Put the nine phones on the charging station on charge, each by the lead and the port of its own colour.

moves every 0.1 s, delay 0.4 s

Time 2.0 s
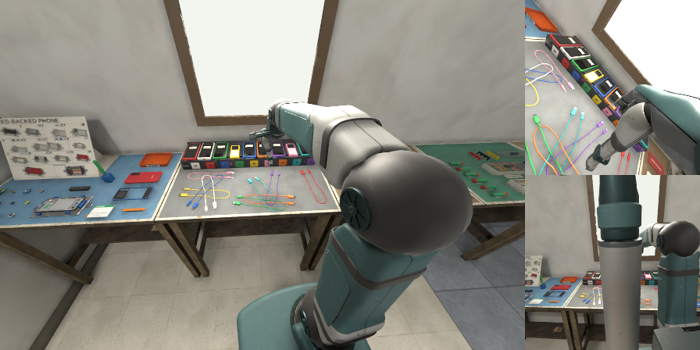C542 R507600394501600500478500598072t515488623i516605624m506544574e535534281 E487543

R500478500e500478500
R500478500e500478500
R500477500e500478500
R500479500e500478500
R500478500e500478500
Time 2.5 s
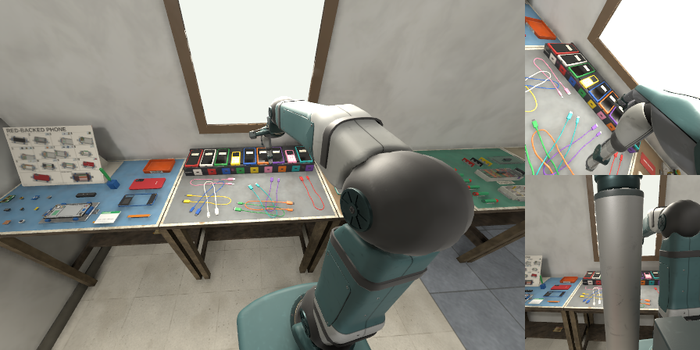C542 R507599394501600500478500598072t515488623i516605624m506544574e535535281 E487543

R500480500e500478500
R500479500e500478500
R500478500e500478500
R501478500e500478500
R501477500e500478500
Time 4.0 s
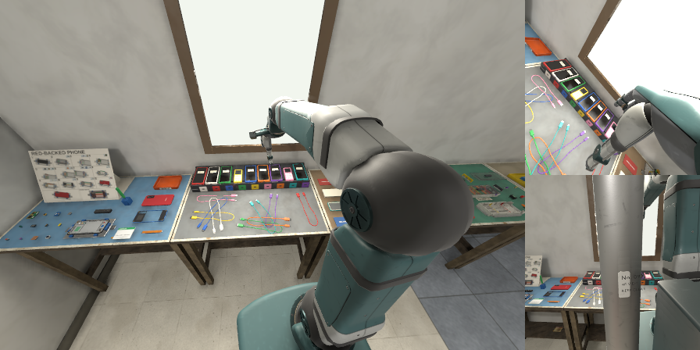C542 R507600394501600500478500598072t515488623i516605624m506544574e535535281 E487543

hold
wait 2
R486515505501500502500t500509501i499491501
R472530509502500505500t500512501i499489501
R463538510503500506500t500513501i500487500
R462537507503500507500t500511497i500487491
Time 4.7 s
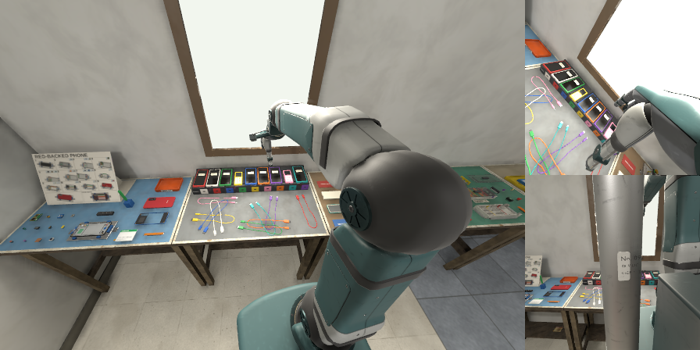C542 R507601394501600500478500598072t515488623i516605624m506544574e535534281 E487543

R462536502503500507500t500511490i500486485
R461535499502499507500t501513483i501488484
R460536496502499507500i501490491
R461535493502499508500t501511491i502490497
R461534489502500509500t501511496i501494499
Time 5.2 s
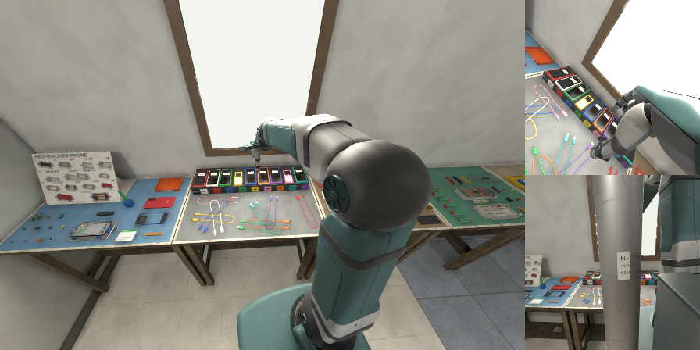C542 R492617398492600504478494597045t515505623i515585620m506544574e531536290 E487543

R461533486501499509500t501510499i501494500
R461532483501499509500t499503499i501493498m500500499
R462531480500499509500t499497500i500498500m501500500
R463530477499499509500t500498500
R463529474499498509500t500501500i500499500
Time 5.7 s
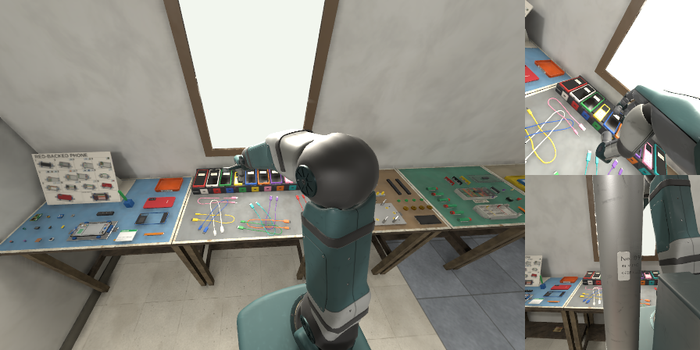C542 R471635395478597507479488597020t517522607i517570608m506544574e523539299 E487543

R464528471499498509500t501512496i502489495m500500498
R466526469498498510500t500503500i500501500m499500500
R467524466498498510500
R468522463497498510500
R468520461496498510500
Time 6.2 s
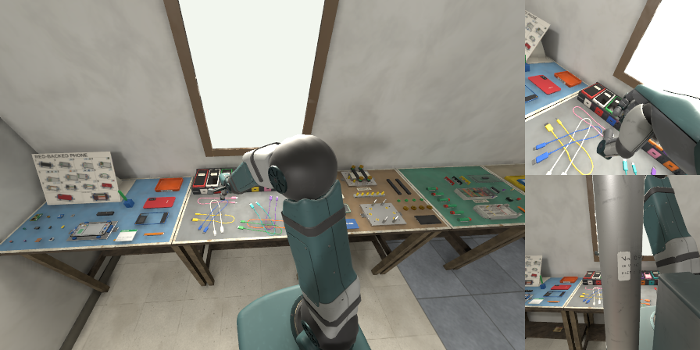C542 R452651384463593506478485596016t517524606i517566607m507544574e514544304 E487543

R470518460495497509500
R472516458495497509500
R473515456494497509500
R473512455493497509500
R474510454493497509500
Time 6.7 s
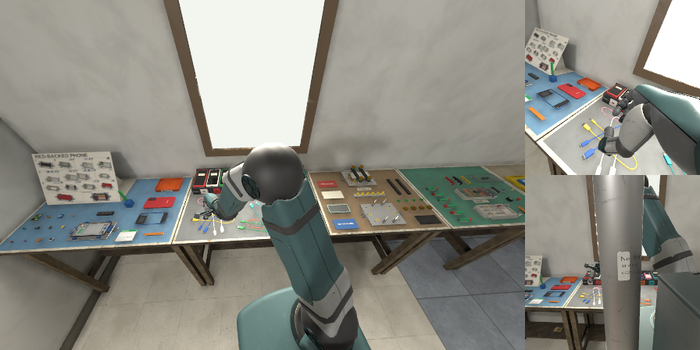C542 R435662366448585500477487596014t517527606i517568608m506544574e503549306 E487543

R475506453492497508500
R477504456492497507500
R485501471494498504500
R494500487498499502500
R499500497
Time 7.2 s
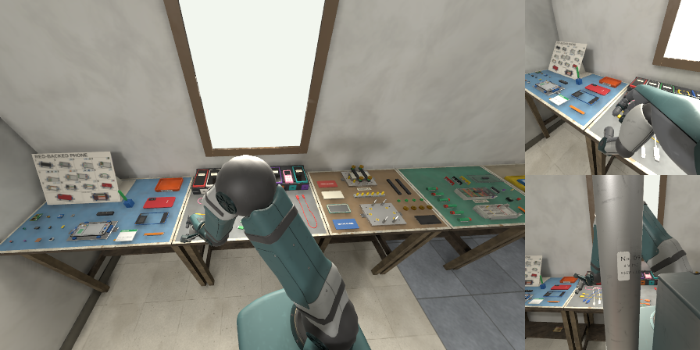C542 R421669343435575488474493596014t517527606i517568608m506544574e493553302 E487543

hold
E502500
E516502
E542505
E576509
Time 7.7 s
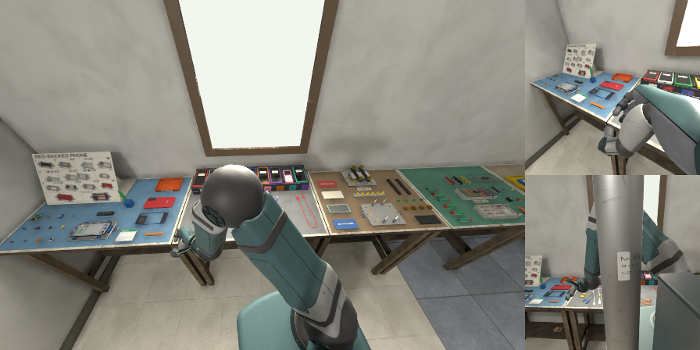C542 R415669333432571481472498596014t517527606i517568608m506544574e490553299 E487543

E609512
E634515
E648517
E648517
E636516
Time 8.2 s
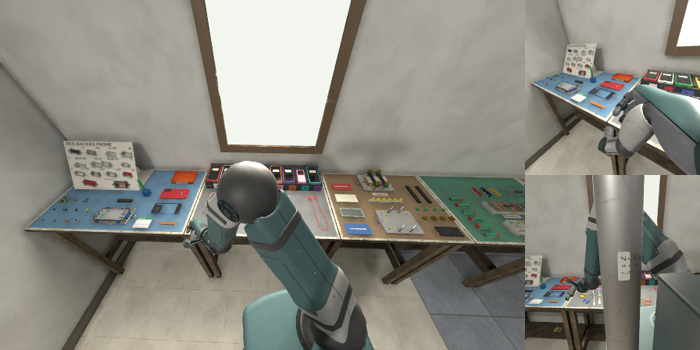C544 R443669352429571499496498600014t517527606i517568608m506544574e507553300 E501544

E612513
E579509
hold
hold
hold
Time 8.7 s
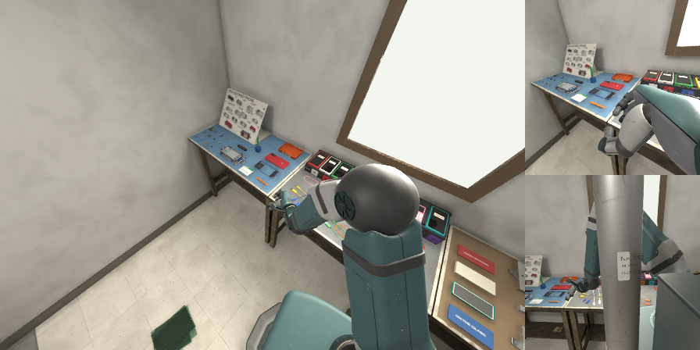C549 R538667361447571547564498577014t517527606i517568608m506544574e551551280 E543549

hold
hold
hold
hold
B500500499
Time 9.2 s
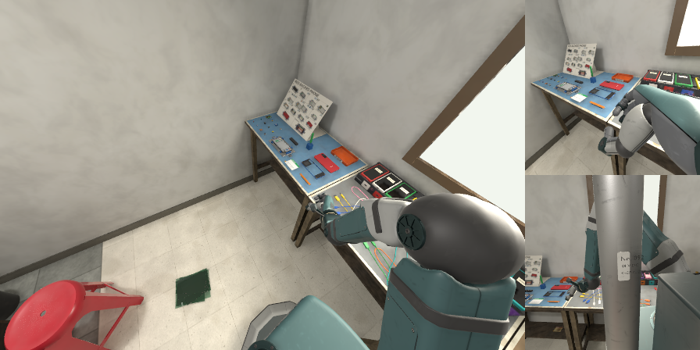C550 R557667354454571554575498566014t517527606i517568608m506544574e557551272 E552550

B501500495
B502500488
B503500481
B504500475
R501500500 B506500469
B507500462
B508500456
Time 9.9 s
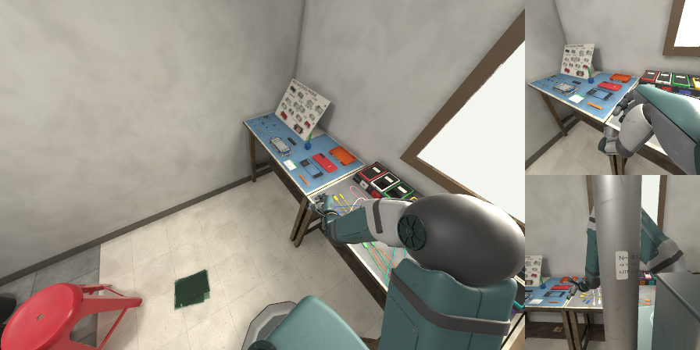C550 R557667354454571554575498566014t517527606i517568608m506544574e557551272 E552550

B509500450
R500499499 B510500445
B511499440
R501500500 B511499436
R501500500 B512499431
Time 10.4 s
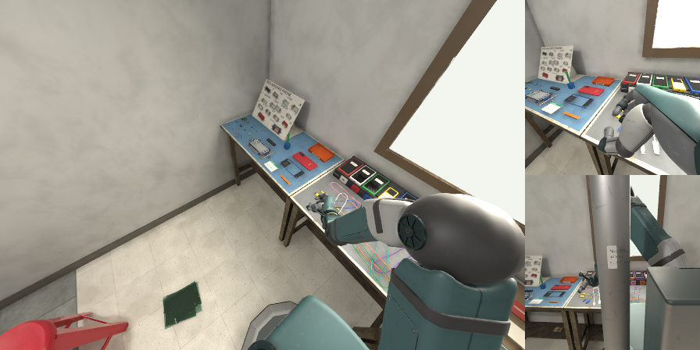C550 R557667354455571554575498566014t517527606i517568608m506544574e558551272 E552550

B513499428
B514499424
B514499420
B515499417
B515499416
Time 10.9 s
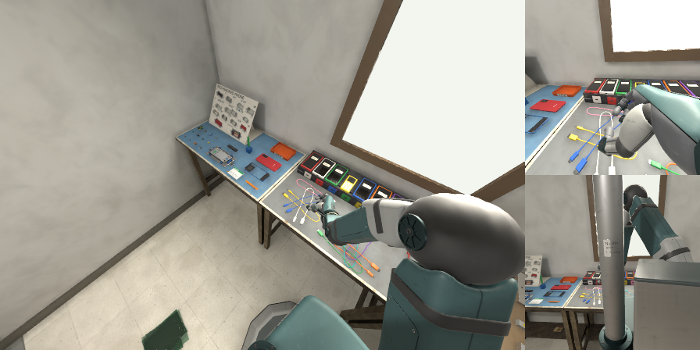C550 R557667354455571554575498566014t517527606i517568608m506544574e555551272 E552550

B516499414
R501500499 B516499412
B516499411
B516498411
B516498411
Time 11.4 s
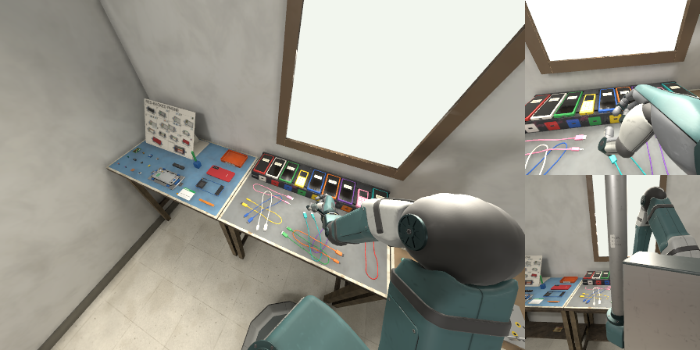C550 R557667354455571554575498566014t517527606i517568608m506544574e558551272 E552550

B515498413
B515498414
B515498416
B515498418
B514499422
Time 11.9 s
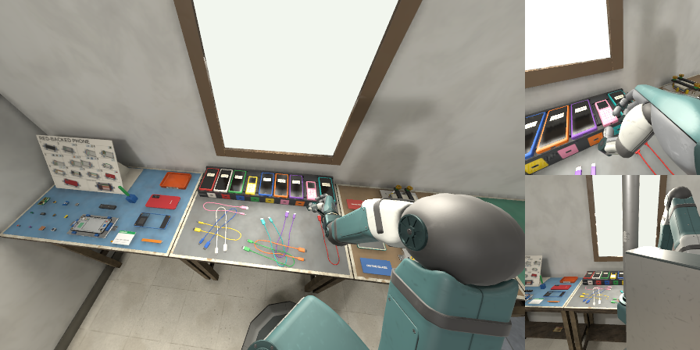C550 R557667354455571554575498566014t517527606i517568608m506544574e557551272 E552550

B514499424
B513499427
B512499431
B511499435
B511499441
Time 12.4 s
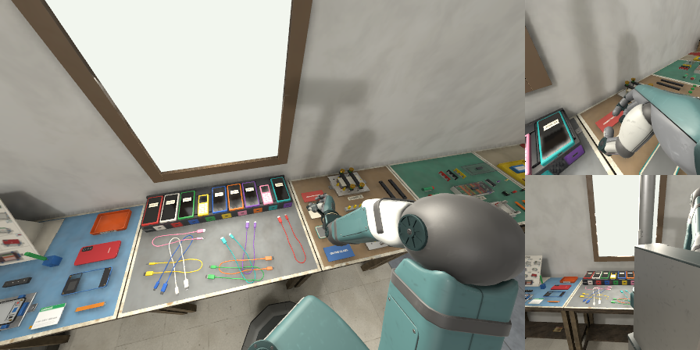C550 R557667354455571554575498566014t517527606i517568608m506544574e558551272 E552550

R500500500 B510499445
B509499451
B507499457
B506499463
R499499500 B505499468
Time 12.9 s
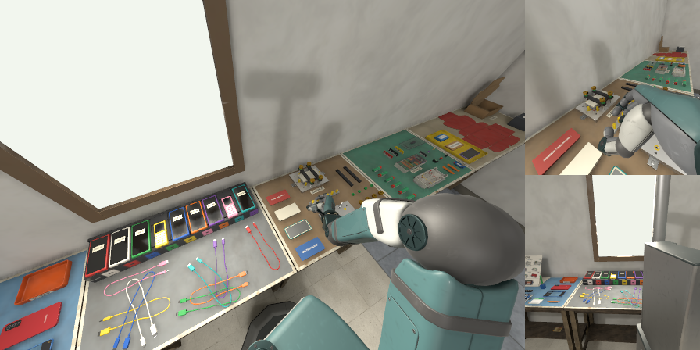C550 R557667354455571554575498566014t517527606i517568608m506544574e558551272 E552550

B505499474
B504499481
B502499489
R499500500
hold
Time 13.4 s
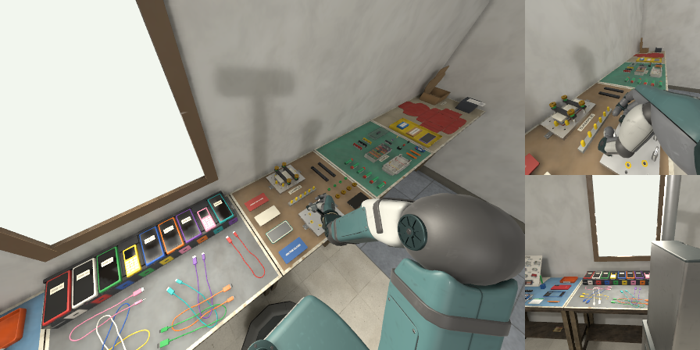C550 R557667354454571554575498566014t517527606i517568608m506544574e557551272 E552550

hold
hold
B499500500
B493500500
B485500499
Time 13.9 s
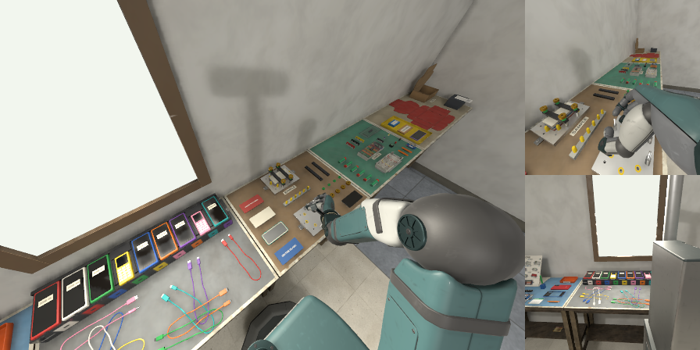C550 R557667354454571554575498566014t517527606i517568608m506544574e557551272 E552550

B475500497
B467500494
B459501493
B452501492
B445501494
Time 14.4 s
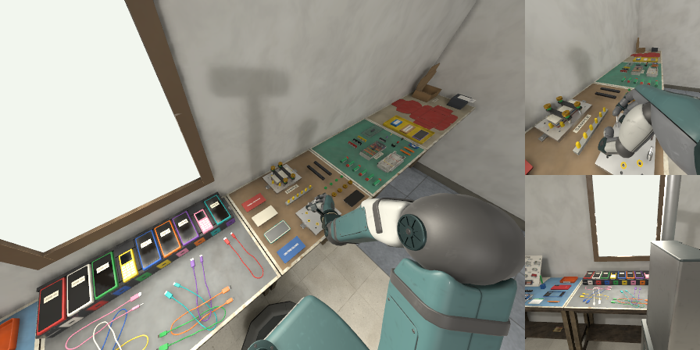C550 R557667354454571554575498566014t517527606i517568608m506544574e557551272 E552550

B439501495
B435501495
B431501495
B429501496
B427501496
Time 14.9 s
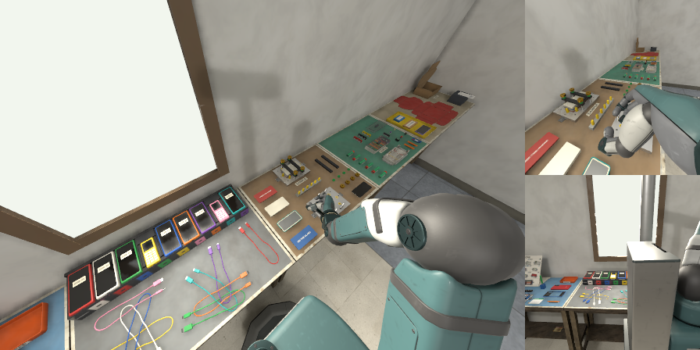C550 R557667354454571554575498566014t517527606i517568608m506544574e560551274 E552550

B427501497
B427501497
B429501498
B432501498
B436501499
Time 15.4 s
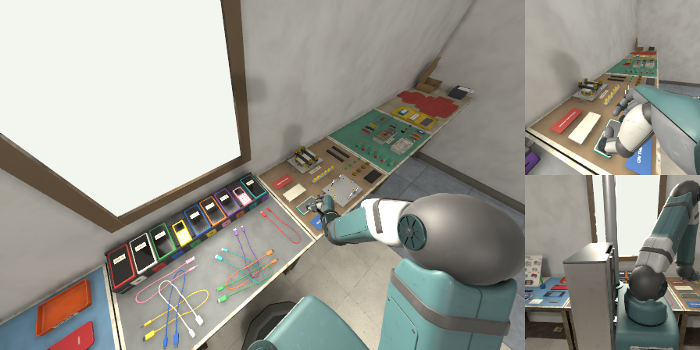C550 R557667354454571554575498566014t517527606i517568608m506544574e560551275 E552550

B441501499
B447501500
B454501500
B461501500
B469500500
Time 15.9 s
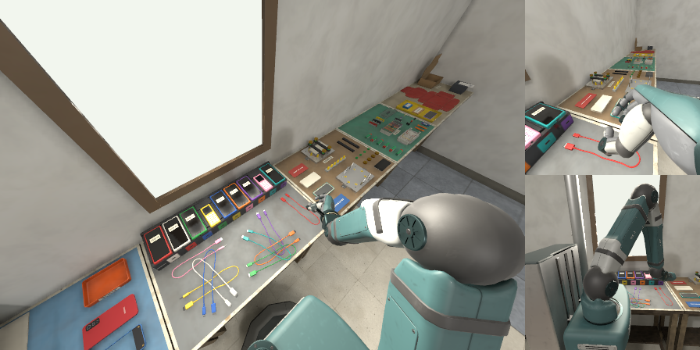C550 R557667354454571554575498566014t517527606i517568608m506544574e558551272 E552550

B477500501
B486500501
hold
hold
hold
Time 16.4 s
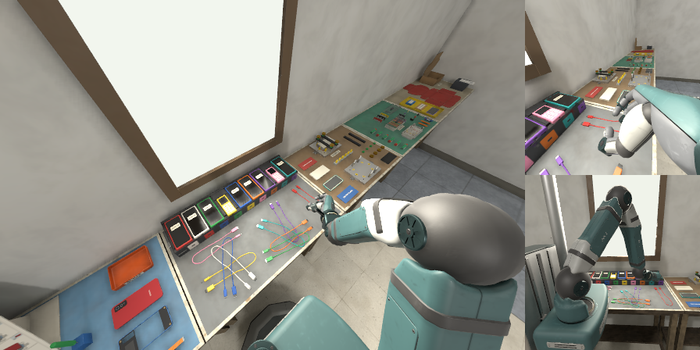C550 R557667355454571554575498566014t517527606i517568608m506544574e558551272 E552550

hold
hold
hold
R500501503
R499507518
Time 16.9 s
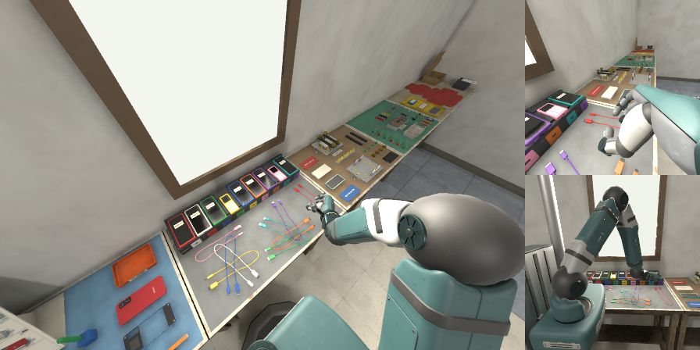C550 R557667354454571554575498566014t517527606i517568608m506544574e557551272 E552550

R499514535500499500500
R499518546
R499519547500499500500
R499518545500499500500
R500517545
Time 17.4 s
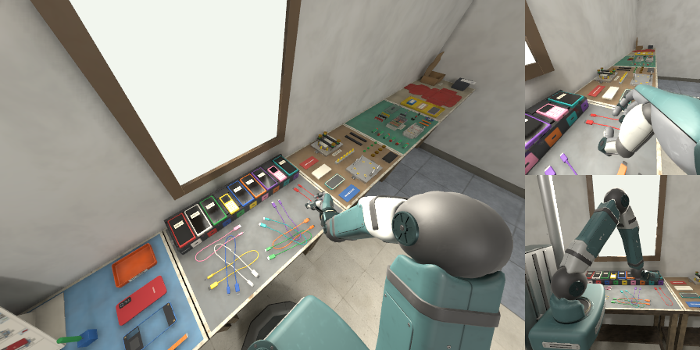C550 R557670362454571554575498566014t517526606i517568608m506544574e557555277 E552550

R499517546500499500500
R499518546
R499518546501499500500
R500517543
R501510527
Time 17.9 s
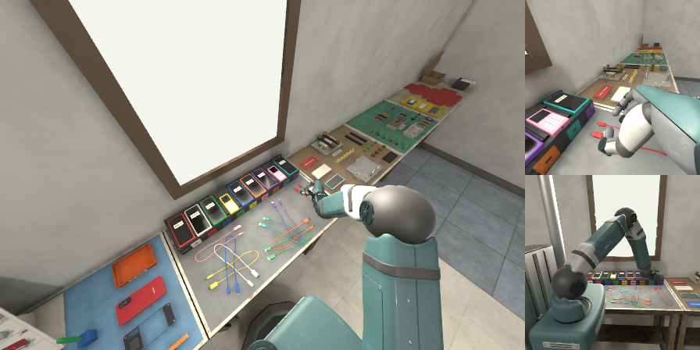C550 R555679386453571552573499568014t517526606i517568608m506544574e557571290 E552550

R502503510
hold
hold
hold
hold
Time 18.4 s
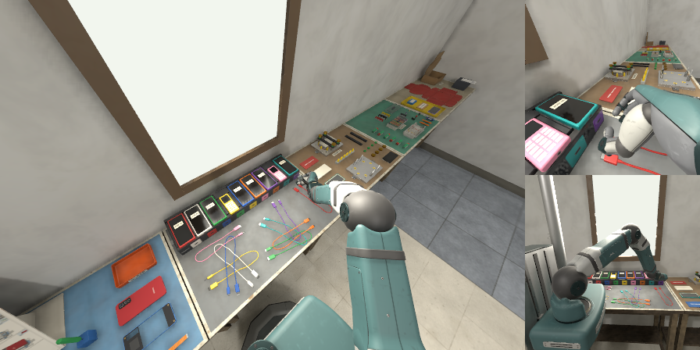C550 R555686402452571552573498569014t517526606i517568608m506544574e557584296 E552550

R496515492500499500500t500502499i500497499
R493531485t501510496i502489496m500500498
R492537485500499500500t501504499i501495499m500500499
R495530490500499500500t502513496i502488495m500500498
R496523493t500496502i499504502m500500502
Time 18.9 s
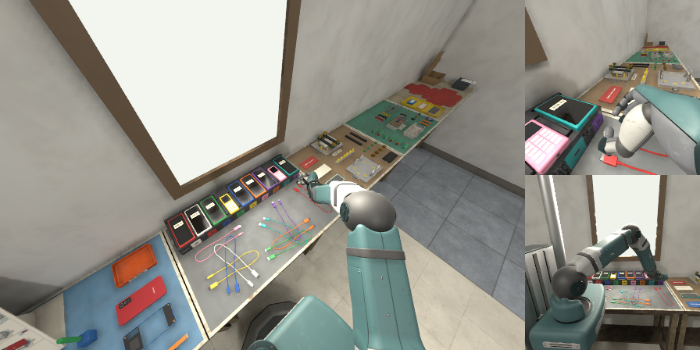C550 R555688402452571552573498569014t517527606i517567607m506544574e557585297 E552550

R497517495500499500500m500500502
R494510494
R492505492500498500500
R492503493
R495505496
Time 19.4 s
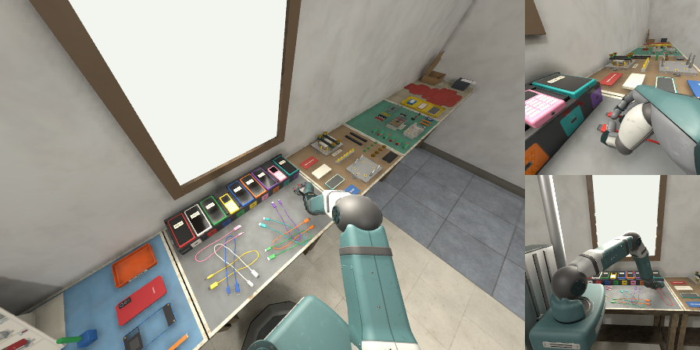C550 R552703396452571551572498570006t518532605i518562606m506543574e556594300 E552550

hold
hold
R500500499
hold
hold
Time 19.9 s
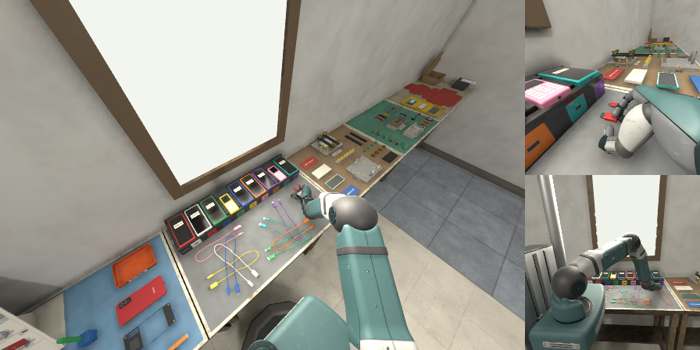C550 R549705394451571551570498571010t518529606i518564607m506544574e555595300 E552550

R500502500
R500503500i500501501
hold
Ri499501501
hold
Ri499501502
Rt500505500i500496501
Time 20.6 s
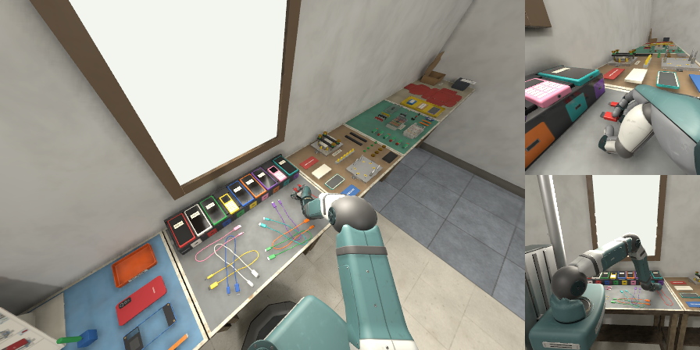C550 R549705394451571551570498571010t518529606i518564607m506544574e555595301 E552550

R501503500
Ri500495500
R499503499t500502500i500495500
Rt500502500
Ri500496501
Rt500502500i500496501
Rt500503500i500496501
Rt500503500i500496500
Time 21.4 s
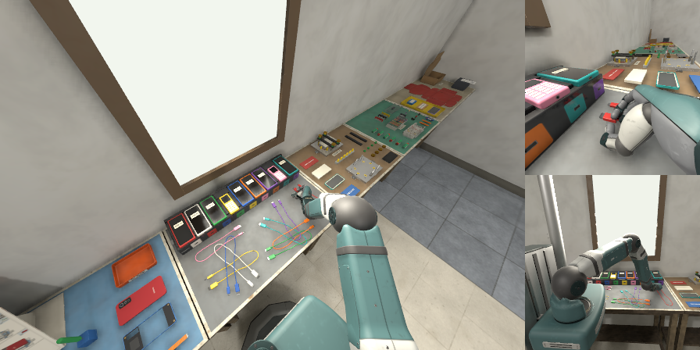C550 R549705394451571551570498571002t518534606i518558607m506543574e555595301 E552550

R499503499t500503500
R499505499t500504500
R499505500t500504500
Rt500504500
Rt500501499i500499500m500500499
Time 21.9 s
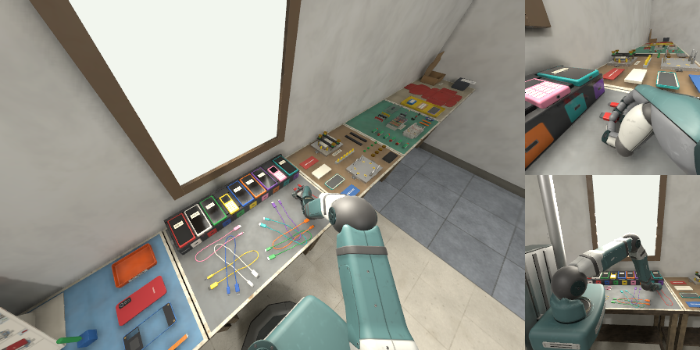C550 R549706394451571551570498571000t518538606i519552607m506543574e555595301 E552550

Rt500501499i500498500m500500497
R500500500500500500500m500500498
Rt500498499i499503500
Rt500492501i499510500m500500501
R499501500t500488500i498515501m500500502
Rt500489500i498514501
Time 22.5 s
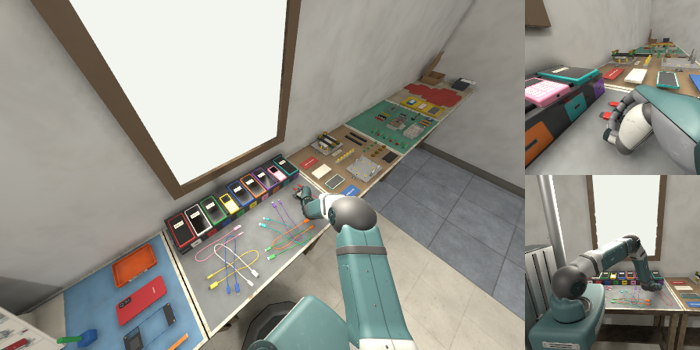C550 R549706394451571551570497571000t517540607i519551607m506543572e555596301 E552550

Rt500493500i498512501
Rt500497500i499509501
Ri499507501
Ri499505501
R500498500
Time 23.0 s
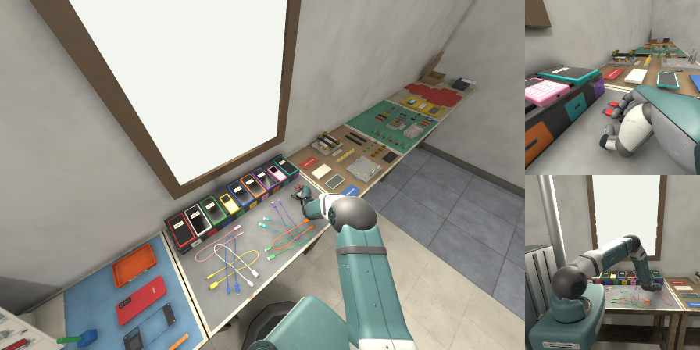C550 R549706394451571551570497571012t517527606i518565607m506543574e555596301 E552550

R499495499499500501500
R499492499i500500501
R499489499t499493500i499504500
R500488500t498485508i499514511
R500490500499500501500t497484511i499512510
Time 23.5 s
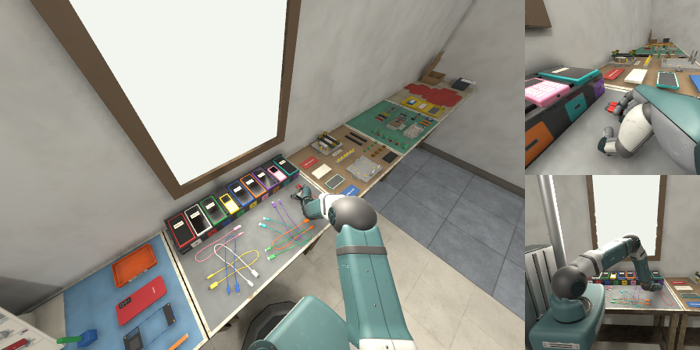C550 R549705394451571551570497571016t517526607i517572608m506543574e555595300 E552550

R500493500i499509508
R500495500
R500497500500500500500t500497502i500501501
R500497500
R500497500
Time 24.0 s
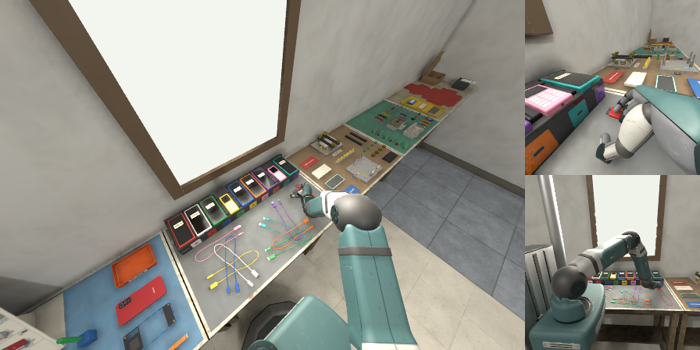C550 R549700393451571550571499571039t515510616i515585618m506543574e555590299 E552550

R500497500t501500500
R500497500
R500497500
R500497500
R501495499
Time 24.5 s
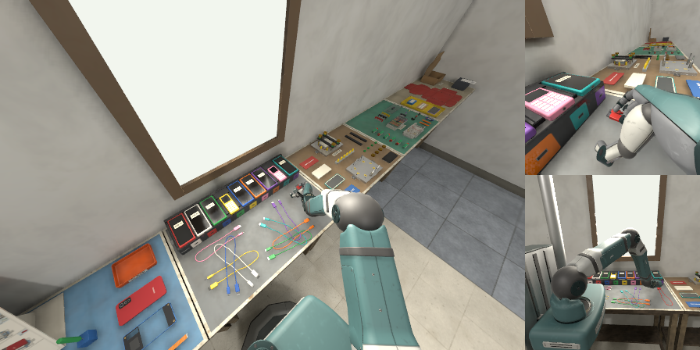C550 R549699393451571550571499571043t515507619i515586619m506543574e555589299 E552550

R503486497
R505475494500501500500
R506465492
R507463491500501500500
R505475494
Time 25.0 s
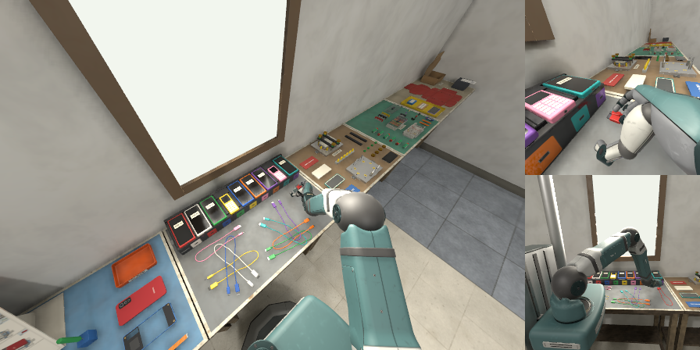C550 R549697393451571550571499571042t516508618i515586619m506543574e555586297 E552550

hold
hold
hold
R509515494500502500500t500502497i500495493
R518531487500503500500t501512488i501488488
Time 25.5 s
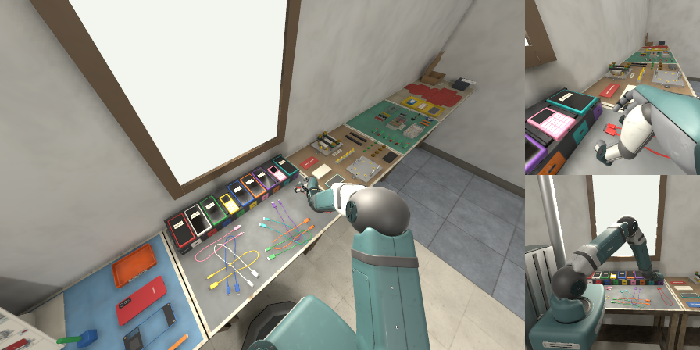C550 R552682390452571551572499569042t516508618i515586619m506543574e556575292 E552550

R523541484500504500500i501489490
R521537485501504500500t501510492i502491495
R514523490t500507497i501490499
R506509496t501510499
hold
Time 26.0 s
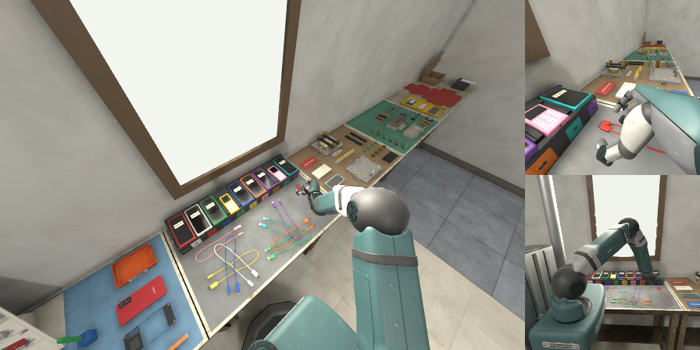C550 R557690387453571553574499567030t516515612i516577610m506543574e559581295 E552550

Rt501506500i500496500
Rt500498500i501497499
Rt500506497i502488495m500500498
R499500503t500501500i500499500m500500501
R496500518500499500500t500501500i500500501m500500501
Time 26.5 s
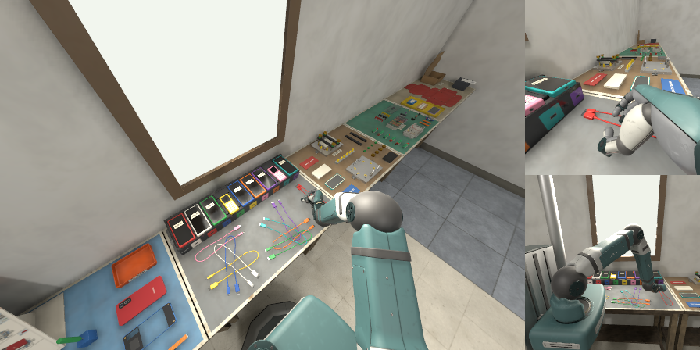C550 R561699383455571555576498565010t517529606i517565608m506543574e561585297 E552550

R493501533500498499500t500499501i499505502
R493506534500498499500
R495511525
R497513512500499500500
R496513501
